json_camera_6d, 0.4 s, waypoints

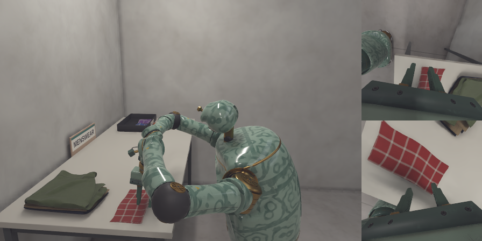R -153 263 1201, -15 95 28, -60 -31 74, 48. L -128 290 948, -15 95 27, -98 -18 10, 32. Base. Camera 1436, 0 -97 -25
{"right": {"position": [-0.153, 0.263, 1.201], "rotation": [-0.787, 0.061, -0.614, -0.600, -0.309, 0.738], "gripper": 0.048}, "left": {"position": [-0.128, 0.290, 0.948], "rotation": [-0.142, 0.249, -0.958, -0.979, -0.177, 0.099], "gripper": 0.032}, "base": [0.000, 0.000, 0.000]}

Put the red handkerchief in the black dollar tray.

{"right": {"position": [-0.169, 0.269, 1.184], "rotation": [-0.936, -0.031, -0.351, -0.326, -0.303, 0.895], "gripper": 0.053}, "left": {"position": [-0.124, 0.286, 0.911], "rotation": [-0.142, 0.247, -0.959, -0.980, -0.169, 0.102], "gripper": 0.032}, "base": [0.000, 0.000, 0.000]}
